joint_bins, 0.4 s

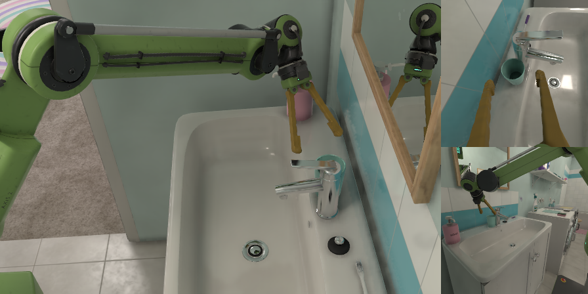R joints -40 44 115 -39 99 102, 786 406 268, 28 -58 -77, -90 -43 0, 96. Torso joints 189. Camera 611 -486 1108, -4 73 -69, 100 -2 -8

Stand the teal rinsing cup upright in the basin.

129 129 131 128 127 127 255 128
